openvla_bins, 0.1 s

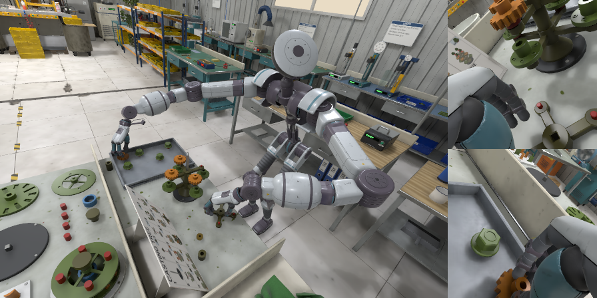R -624 23 1281, -13 83 54, -33 47 -81, 14, tips 21 41 152, 33 76 155, 8 75 154. L -22 304 997, -12 81 57, 99 17 -3, 51, tips 21 -22 153, 34 -93 155, 9 -94 154. Base. Camera 1643, 12 -81 -57

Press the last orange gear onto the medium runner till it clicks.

138 119 120 128 128 128 0 128 128 128 128 128 128 128 128 128 128 128 128 128 128 128 110 128 128 128 128 128 128 128 128 128 128 128 128
